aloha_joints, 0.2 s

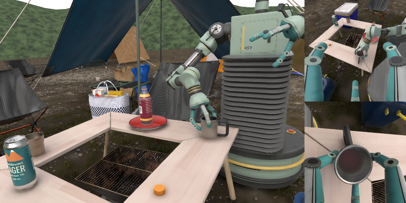R joints 27 38 -38 111 84 -94 101, 463 -150 438, 23 42 -88, 88 -47 0, 70, tips 0 -52 147, 33 20 146, -33 19 146. L joints 62 44 -39 141 -127 86 -65, 405 54 770, 36 -75 -55, -69 -61 38, 142, tips 0 82 147, 71 -41 147, -71 -41 147. Torso joints 20. Camera 1338 114 796, -82 -51 -26, -52 85 -6
[1.088, 0.770, -0.672, 2.465, -2.216, 1.506, -1.128, 1.00, 0.000, 0.082, 0.147, 0.071, -0.041, 0.147, -0.071, -0.041, 0.147, 0.478, 0.659, -0.666, 1.943, 1.469, -1.642, 1.771, 0.49, 0.000, -0.052, 0.147, 0.033, 0.020, 0.146, -0.033, 0.019, 0.146, 0.020]

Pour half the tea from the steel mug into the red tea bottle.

[1.088, 0.770, -0.672, 2.464, -2.216, 1.506, -1.128, 1.00, 0.000, 0.082, 0.147, 0.071, -0.041, 0.147, -0.071, -0.041, 0.147, 0.477, 0.660, -0.665, 1.943, 1.469, -1.641, 1.770, 0.39, 0.000, -0.032, 0.144, 0.012, 0.006, 0.138, -0.011, 0.006, 0.138, 0.020]
